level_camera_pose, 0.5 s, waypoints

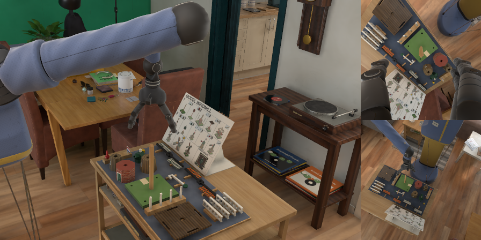R -88 773 1508, 0 100 0, -98 0 21, 152, tips 0 -92 177, 15 90 178, -15 90 178. Base. Camera 1126, 2 44 90, 100 -4 0
R478693627500600500402500521152t500500500i500500500m500500500 B500500500

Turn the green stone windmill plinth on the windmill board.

R478701627500600500402500521131t500515500i500484500m500484500
